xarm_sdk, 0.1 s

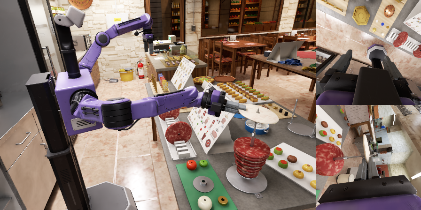R 629 -562 343, 70 -69 -16, 11 -11 99, 8. L 577 317 457, 0 0 -100, 0 -100 0, 94. Base. Camera 85 -1065 693, 33 85 -42, 92 -39 -6
right.set_servo_cartesian([629.2, -562.0, 342.9, 99.2, -0.1, 45.5])
right.set_gripper_position(70)
left.set_servo_cartesian([576.9, 317.3, 457.3, -180.0, 0.0, 0.0])
left.set_gripper_position(850)
base.move(0.0, 0.0, 0.0)

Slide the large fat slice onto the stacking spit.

right.set_servo_cartesian([630.7, -563.8, 287.7, 99.1, 0.0, 45.5])
right.set_gripper_position(0)
left.set_servo_cartesian([576.9, 317.7, 457.2, -180.0, 0.0, 0.0])
base.move(0.0, 0.1, 0.0)
